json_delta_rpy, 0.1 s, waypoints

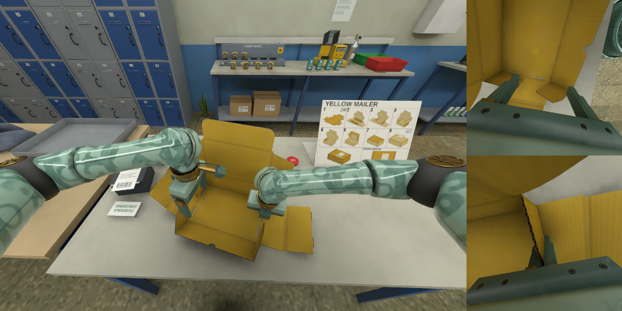R 447 -73 796, 13 -2 -99, -17 -99 0, 3. L 422 146 902, 1 -1 -100, -98 22 -1, 95. Base. Head 5 43. Camera 171 8 1323, 73 7 -68, 9 -100 0

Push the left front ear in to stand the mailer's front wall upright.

{"right": {"position": {"x": 0.1, "y": -0.7, "z": -7.2}, "rotation": {"roll": 0.1, "pitch": 0.6, "yaw": -0.3}, "grip": 0.05}, "left": {"position": {"x": -11.5, "y": 42.7, "z": -11.8}, "rotation": {"roll": 0.1, "pitch": 0.7, "yaw": 2.5}, "grip": 0.84}, "base": {"forward": 0.0, "left": -0.1, "turn_left": 0.0}, "head": {"pan": -0.4, "tilt": 0.2}}
